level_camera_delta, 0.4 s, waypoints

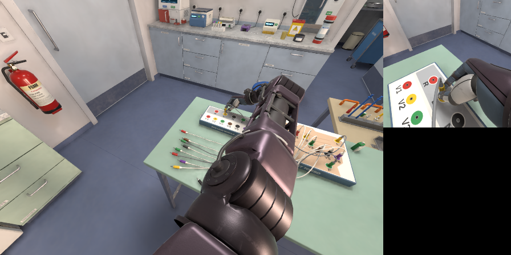R 189 499 584, -63 74 -25, -20 15 97, 1, tips 12 30 105, 13 49 106, 5 38 52, -8 36 47, -18 35 43. Base. Head -56 48. Camera 1412, 0 74 67, 100 0 0

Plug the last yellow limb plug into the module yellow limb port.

R500506500500500500499t503514495i503485495m500499501r500500500l500500500 B501500501
